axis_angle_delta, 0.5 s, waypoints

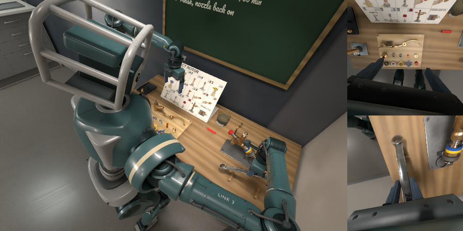R 443 -395 151, 1 0 -100, 97 24 0, 26. L 407 159 302, -1 0 -100, 4 -100 -1, 110. Base. Camera -73 -396 850, 46 50 -73, 78 -62 7

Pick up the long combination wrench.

right position: 0.8 -2.9 -7.0; rotation: 0.77 -0.23 0.59 0.6; gripper: 0.0
left position: 0.0 0.0 0.0
base: 0.0 0.0 0.0
